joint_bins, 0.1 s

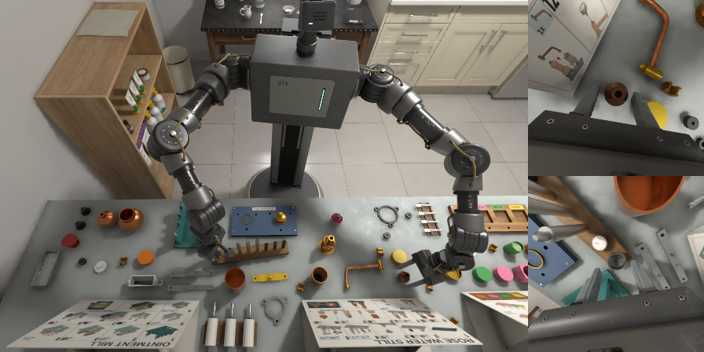R joints 96 21 -125 74 -60 14 71, 610 -248 86, 0 0 -100, 96 -27 0, 52. L joints 81 49 -116 55 -39 38 41, 605 455 35, 17 -47 -86, -94 -35 1, 56. Torso joints 728. Base. Camera 911 -43 1090, -54 -6 -84, -12 99 1

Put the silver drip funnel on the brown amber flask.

128 128 128 128 128 128 128 120 128 128 128 129 128 127 128 131 128 128 128 128
